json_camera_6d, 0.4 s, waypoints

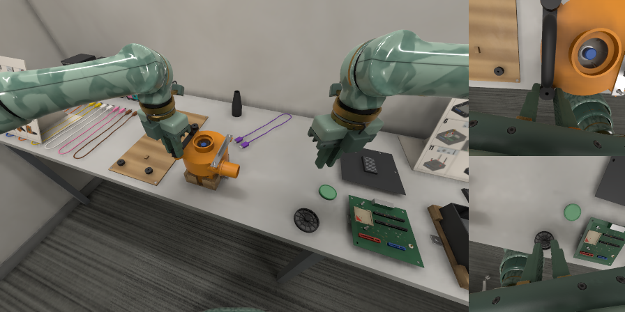R 210 13 405, 2 67 74, 99 -14 9, 14. L -162 -16 476, -1 67 74, 87 37 -32, 23. Base. Head 0 48. Camera 1290, 0 -67 -74
{"right": {"position": [0.210, 0.013, 0.405], "rotation": [-0.167, -0.732, 0.661, 0.986, -0.140, 0.093], "gripper": 0.014}, "left": {"position": [-0.162, -0.016, 0.476], "rotation": [0.488, -0.646, 0.587, 0.873, 0.366, -0.323], "gripper": 0.023}, "base": [0.000, 0.000, 0.000], "head": [-0.001, 0.836]}

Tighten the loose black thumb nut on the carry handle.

{"right": {"position": [0.210, 0.013, 0.405], "rotation": [-0.166, -0.732, 0.660, 0.986, -0.140, 0.093], "gripper": 0.014}, "left": {"position": [-0.161, -0.014, 0.476], "rotation": [0.870, -0.365, 0.332, 0.493, 0.648, -0.580], "gripper": 0.014}, "base": [0.000, 0.000, 0.000], "head": [-0.001, 0.836]}
